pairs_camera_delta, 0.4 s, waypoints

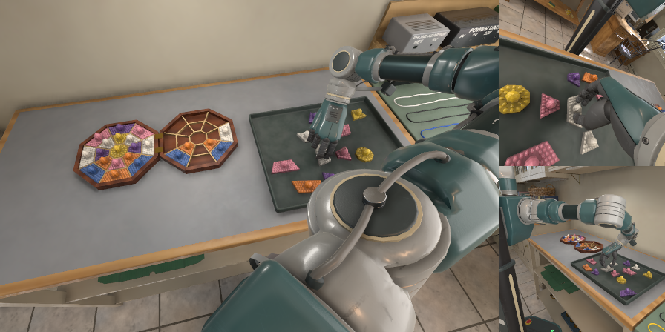R 213 -48 635, 0 53 85, -35 79 -50, 22, tips 15 29 124, 24 65 125, 6 66 125, -10 40 66, -22 39 60. Base. Head -46 57. Camera 1343, 0 -54 -84

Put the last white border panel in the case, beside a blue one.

position x=+0 y=+1 z=+2 rotation rx=+0.1 ry=+0.0 rz=+0.0 grip=-13 thumb thumb_x=+0 thumb_y=+7 thumb_z=+0 index index_x=+0 index_y=-8 index_z=+0 middle middle_x=+0 middle_y=-6 middle_z=+0 ring ring_x=+0 ring_y=+0 ring_z=-1 little little_x=+0 little_y=+0 little_z=+0 | head pan=+0.1 tilt=+0.0
